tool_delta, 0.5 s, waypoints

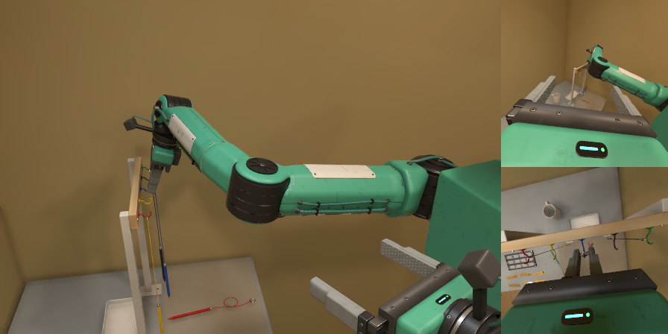R -252 582 1021, -33 94 -6, -17 1 99, 17. L 123 354 424, -60 7 80, 80 1 60, 110. Camera 1895, 0 46 89, 100 0 0

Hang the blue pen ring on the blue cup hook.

R499499511500529500493 L500500500500500500500
